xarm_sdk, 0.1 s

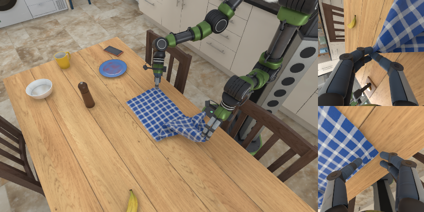R 596 148 810, 5 -1 -100, 7 -100 1, 40, tips 0 -29 145, 12 28 147, -12 28 147. L 328 541 919, 46 60 -66, -35 -56 -75, 0, tips 0 7 145, 12 -4 146, -12 -4 147. Camera 468 1003 1640, 9 -63 -77, -99 -14 0
right.set_servo_cartesian([595.6, 147.8, 809.6, 179.3, -2.6, 4.3])
right.set_gripper_position(273)
right.move_thumb(0.0, -29.2, 145.5)
right.move_index(11.5, 28.4, 146.6)
right.move_middle(-11.5, 28.2, 146.8)
left.set_servo_cartesian([328.3, 540.8, 919.0, -131.3, -2.7, -35.0])
left.set_gripper_position(0)
left.move_thumb(0.0, 6.6, 145.4)
left.move_index(11.5, -4.2, 145.6)
left.move_middle(-11.5, -4.1, 147.0)

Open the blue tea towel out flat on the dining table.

right.set_servo_cartesian([595.6, 147.8, 810.0, 179.2, -2.3, 4.2])
right.set_gripper_position(272)
right.move_thumb(0.0, -29.1, 145.5)
right.move_index(11.5, 28.9, 147.0)
right.move_middle(-11.5, 28.0, 146.8)
left.set_servo_cartesian([328.4, 540.7, 919.0, -131.3, -2.7, -35.0])
left.move_thumb(0.0, -19.2, 129.6)
left.move_index(11.5, 13.1, 136.0)
left.move_middle(-11.5, 17.9, 134.8)
